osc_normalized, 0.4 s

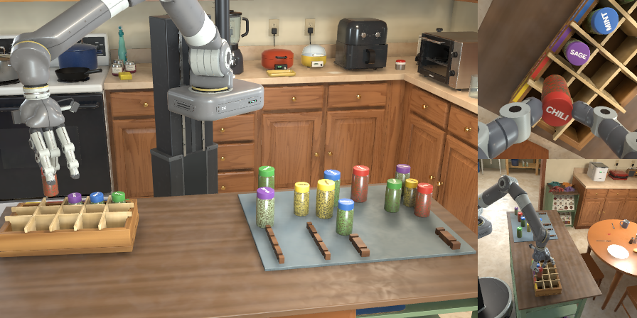R 159 -617 179, 5 0 -100, 100 -4 5, 27, tips 0 -26 175, 30 95 176, 0 24 177, -30 96 176. Base. Camera 1414 -1100 660, -69 63 -35, 67 74 0

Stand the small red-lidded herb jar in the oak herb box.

[-0.001, 0.002, -0.209, 0.000, 0.000, 0.000, 0.84, 0.000, 0.000, 0.000, 0.000, 0.000, 0.000, 0.000, 0.000, 0.000, 0.000, 0.000, 0.000, 0.000, 0.000, 0.000]
